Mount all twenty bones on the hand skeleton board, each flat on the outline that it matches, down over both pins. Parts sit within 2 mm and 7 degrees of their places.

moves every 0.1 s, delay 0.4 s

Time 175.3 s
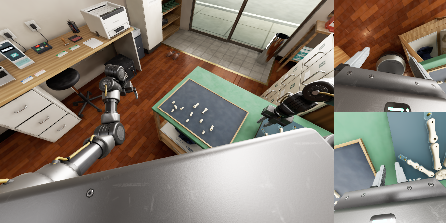C560 R633651317500600500575500434026e654552269 L433651362500600500598500520110e436618288

R426500528500501500500
R427500528500501500500
R431501526e445501557
R438503523500502501500
R451507518
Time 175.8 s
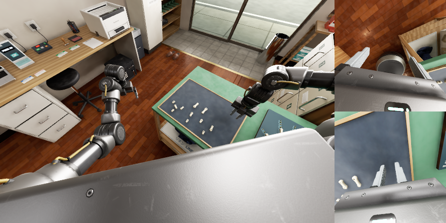C560 R597651331500600500573500432026e640552301 L433651362500600500598500520110e436618288

R465513512
R479518508
R490521504500500500500
R497520501
R500517500
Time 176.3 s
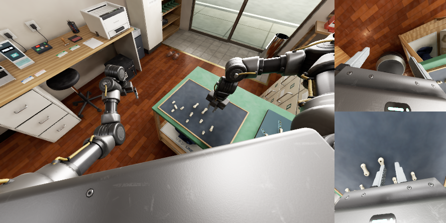C560 R566653342500600500572500430026e617554326 L433652362500600500598500520110e437618288

R501512499
R501506500
hold
hold
R499500500
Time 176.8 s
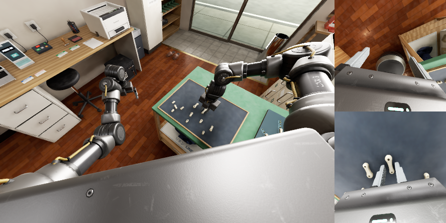C560 R560662345500600500572500430026e609560330 L433652362500600500598500520110e436618288

hold
R500500500500500500474
hold
hold
hold
hold
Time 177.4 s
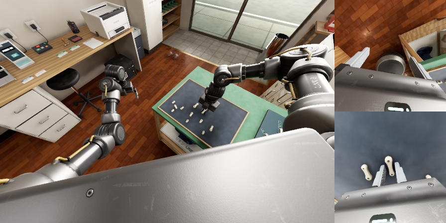C560 R560664345500600500572500430026e609561330 L433652362500600500598500520110e436618288

hold
R500499500
R500495500
R500490499
R502483498500502500500
R507478496500506500500e509485496
R517476492500513500500e520482489
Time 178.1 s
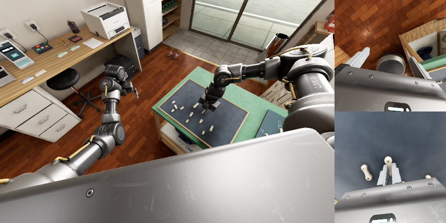C560 R561664345500600500572500430010e609561330 L433652362500600500598500520110e436618288

R530478487500521500500
R544485480500532500500
R556492474500541500500
R564497470499547500500
R568499469499550500500
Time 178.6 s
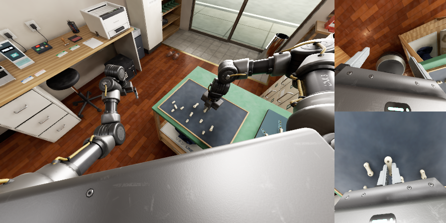C560 R563656343500600500566500425010e614555328 L433651362500600500598500520110e437618288

R569500468500551500500
R570500467500552500500
R570500468500552500500
R570500468500552500500
R570500468499552499500
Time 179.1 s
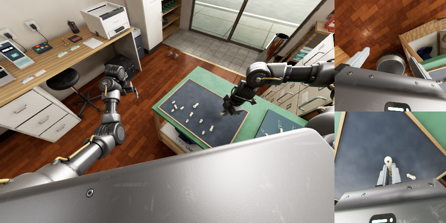C560 R589651332500600500505500400010e636553306 L433651362500600500598500520110e436618288

R569500468499551499500e514499436
R569500469500551499500e510501439
R569500468500551500500e506504444
R569500468500551500500
R569501468500551500500
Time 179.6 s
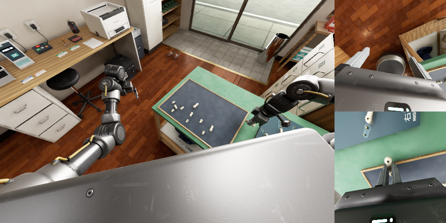C560 R626651315500600500421500439010e654552267 L433651362500600500598500520110e436618288

R570502468500552499500
R568504469500551499500e500505482
R562508471500546499500e499508489
R552510477500538499500
R539510483500528499500
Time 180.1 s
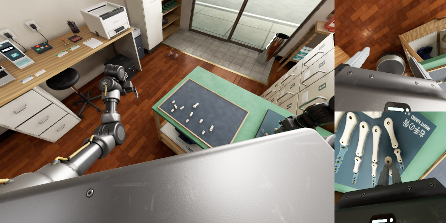C560 R656651301499600500401499511010e656553248 L433651362500600500598500520110e436618289

R527508489500520499500
R514506494500511499500
R506504498
hold
hold
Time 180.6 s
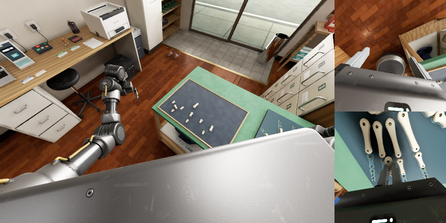C560 R685656288500600500435499576010e655556244 L433651362500600500598500520110e436618288

hold
hold
hold
R499501500
R499503500
R499505500
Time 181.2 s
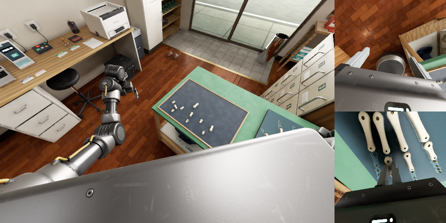C560 R688657287500600500440500580010e655556245 L433651362500600500598500520110e436618288

R500505499
R500505499
R500506500
R500506500
R500505500
R499504500
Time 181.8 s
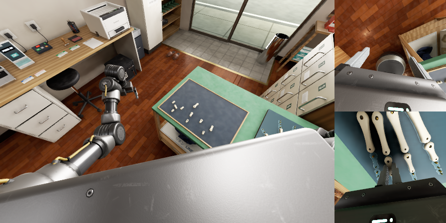C560 R688659286500600500440500580010e655557245 L433651362500600500598500520110e436618288

hold
hold
hold
R500500500500500500510
R500500500500500500508
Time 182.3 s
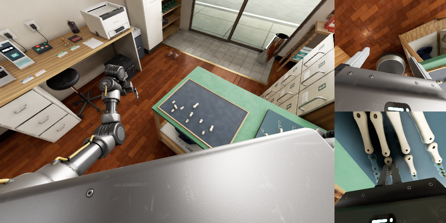C560 R688662287500600500440500580010e655558247 L433651362500600500598500520110e436618288

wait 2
R500498499
R500494499
R500488500
R499483501
R495480502500497500500
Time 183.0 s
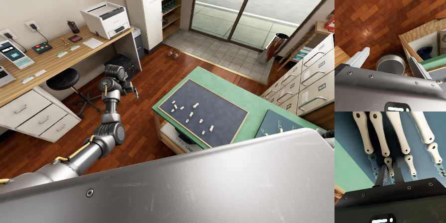C560 R688662287500600500440500580018e655558247 L433651362500600500598500520110e436618288

R487480506500492500500
R476484511500484500500
R464490518500476500500e501496498
R451496525499468500508e500500504
R441499531499461501500
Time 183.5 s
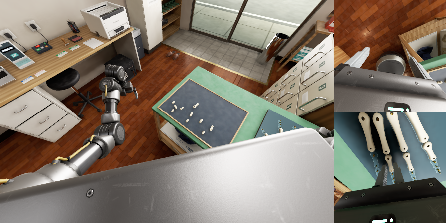C560 R687656287500600500439500579018e655556244 L433651362500600500598500520110e436618288

R434499534500456501500
R431500534500454501500
R431500534500454500500
R430500535500454500500
R430500535500454501500
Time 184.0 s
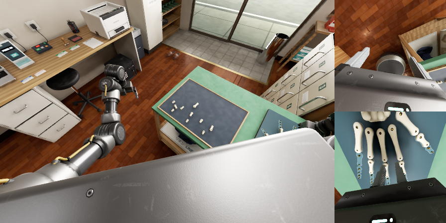C560 R669651296501600500412501547026e656554244 L433651362500600500598500520110e436618289

R430500535500454501500
R432500534500455500500
R431499535500454500500e479499569
R431499535500454501500e471499571
R431499536500454501500e465497571
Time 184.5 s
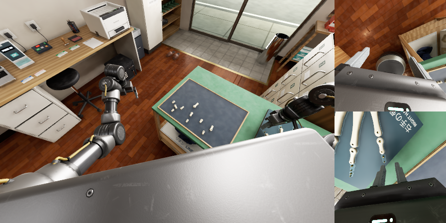C560 R636651313500600500404501471026e655552264 L433651362500600500598500520110e436618289

R431500534500455500500
R430499535500454500500
R430499535500454500500
R432500534500455500500
R433500533500456500500
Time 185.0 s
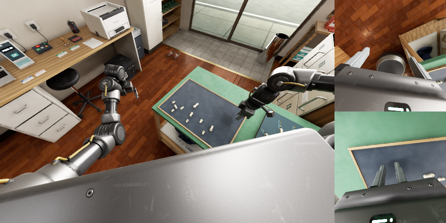C560 R603651330500600500451500413026e644552296 L433651362500600500598500520110e436618288

R435501532500457501500e441498543
R442503529500462501500e444498535
R454507523500469500500
R467513516501478500500
R481519509501486500500
